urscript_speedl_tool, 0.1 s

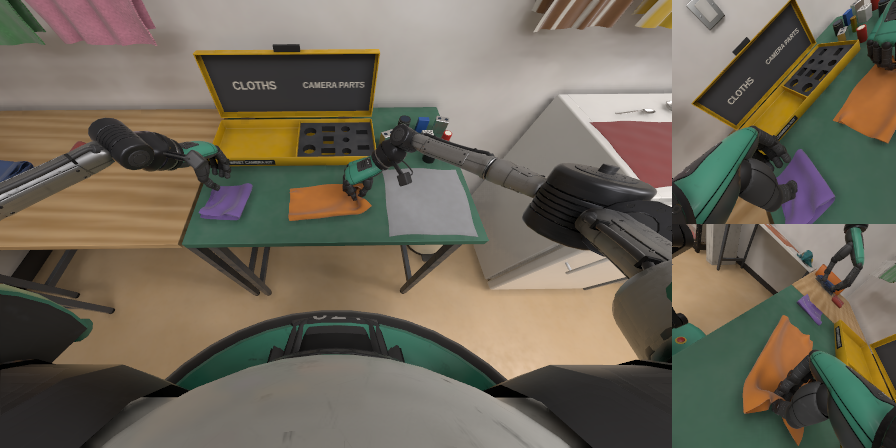R 58 551 415, -2 100 0, -100 -2 -7, 0, tips 15 33 125, 20 48 125, 5 48 125, -12 47 122, -28 49 109. L -293 435 379, -1 100 0, -25 0 -97, 26, tips 15 -27 124, 21 -67 125, 4 -68 125, -13 -68 122, -28 -70 109. Base. Head 0 57. Camera 567, 0 87 50, 100 0 0

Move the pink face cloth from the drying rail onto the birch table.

speedl(in_tool([0.000, 0.000, 0.000, 0.00, 0.00, 0.00]), a=5) # right
rq_move(255) # right
set_thumb([0.000, 0.000, 0.000]) # right
set_index([0.000, 0.000, 0.000]) # right
set_middle([0.000, 0.000, 0.000]) # right
set_ring([0.000, 0.000, 0.000]) # right
set_little([0.000, 0.000, 0.000]) # right
speedl(in_tool([0.000, 0.000, 0.000, 0.00, 0.00, 0.00]), a=5) # left
rq_move(187) # left
set_thumb([0.000, 0.000, 0.000]) # left
set_index([0.000, 0.000, 0.000]) # left
set_middle([0.000, 0.000, 0.000]) # left
set_ring([0.000, 0.000, 0.000]) # left
set_little([0.000, 0.000, 0.000]) # left
set_base([0.000, 0.000, 0.00])
set_head([0.00, 0.00])
